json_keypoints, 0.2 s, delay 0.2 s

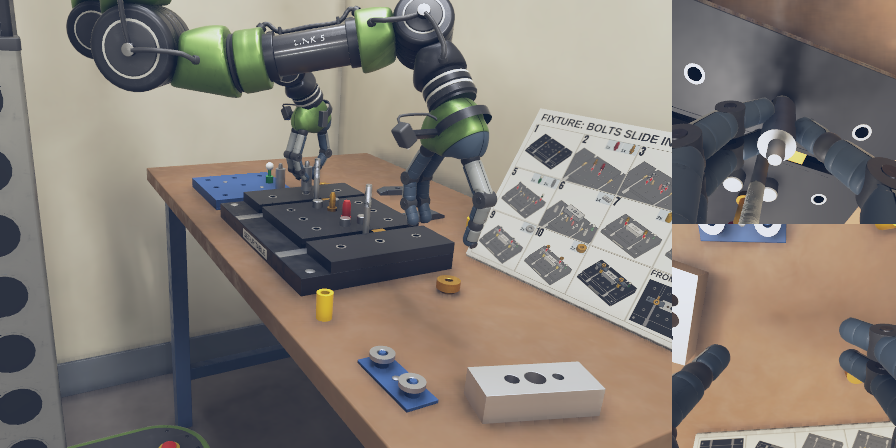R 381 -461 173, 0 0 -100, -12 99 0, 73, tips 0 -46 146, 12 44 147, -12 45 147. L 453 84 95, -4 -2 -100, 97 25 -5, 12, tips 0 14 145, 12 -15 147, -12 -15 146. Base. Camera -77 -1020 413, 45 83 -33, 88 -46 5
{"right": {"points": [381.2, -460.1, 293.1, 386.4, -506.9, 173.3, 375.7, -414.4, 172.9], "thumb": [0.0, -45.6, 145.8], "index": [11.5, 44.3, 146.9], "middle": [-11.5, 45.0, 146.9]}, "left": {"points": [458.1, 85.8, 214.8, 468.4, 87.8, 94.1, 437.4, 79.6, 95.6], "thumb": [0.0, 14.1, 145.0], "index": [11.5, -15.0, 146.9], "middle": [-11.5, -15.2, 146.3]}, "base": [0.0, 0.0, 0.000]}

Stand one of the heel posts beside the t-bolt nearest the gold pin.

{"right": {"points": [381.2, -460.2, 292.9, 386.3, -507.3, 173.1, 375.6, -414.3, 172.7], "thumb": [0.0, -45.8, 145.8], "index": [11.5, 44.7, 146.9], "middle": [-11.5, 45.3, 146.9]}, "left": {"points": [458.0, 85.8, 206.4, 462.4, 86.3, 86.1, 443.1, 81.3, 87.0], "thumb": [0.0, 4.7, 141.5], "index": [11.5, -5.8, 143.7], "middle": [-11.5, -8.2, 143.9]}, "base": [0.0, -0.1, 0.000]}
